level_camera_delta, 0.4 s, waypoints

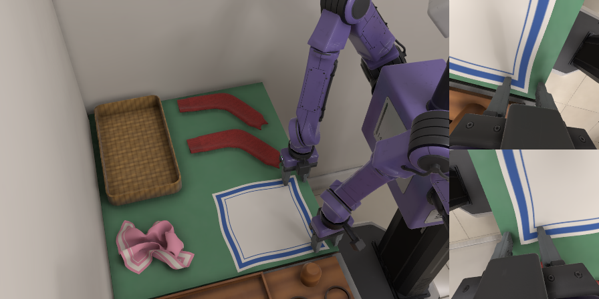R 208 1183 839, -1 100 0, -97 -1 -23, 45. L 270 1183 630, -1 100 0, 93 1 36, 45. Base. Camera 1976, 0 78 62, 100 -1 0

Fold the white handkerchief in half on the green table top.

R493501499500500499488 L493501497500500499488 B500500500
